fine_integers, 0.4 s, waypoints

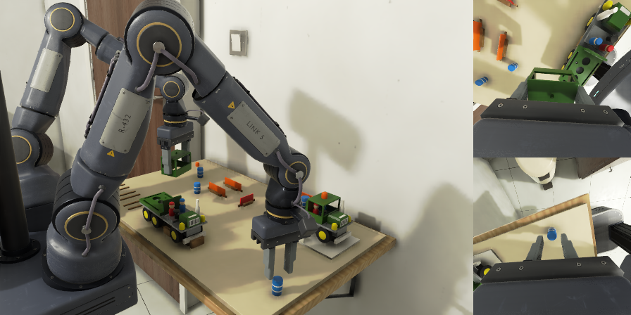R 344 -426 73, 0 0 -100, -97 26 0, 36. L 401 21 155, 0 1 -100, -94 -35 0, 75. Base. Camera -162 -840 531, 64 69 -33, 74 -67 2
34406,-42601,7251,-19129,24867,26,3570,40077,2125,15489,-25768,17886,34,7507,0,0,0

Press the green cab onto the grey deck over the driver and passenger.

34403,-42635,7231,-19125,24862,35,3570,33294,-9000,14182,-22463,21993,3,6567,4,13,4
